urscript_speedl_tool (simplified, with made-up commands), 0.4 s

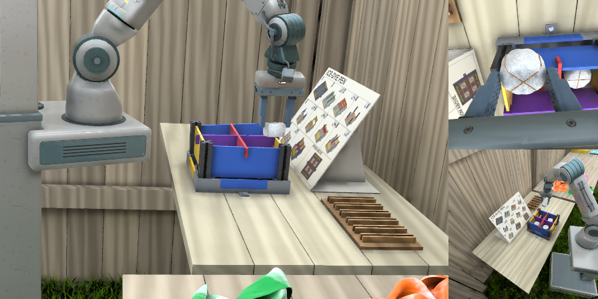R 152 350 1492, 0 99 14, -99 3 -17, 52. Base. Camera 544, 2 28 96, 100 -8 0

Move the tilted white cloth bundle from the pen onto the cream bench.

speedl(in_tool([0.155, 0.013, 0.080, 0.05, -0.26, -0.02]), a=5)
rq_move(189)
set_base([0.000, 0.000, 0.000])
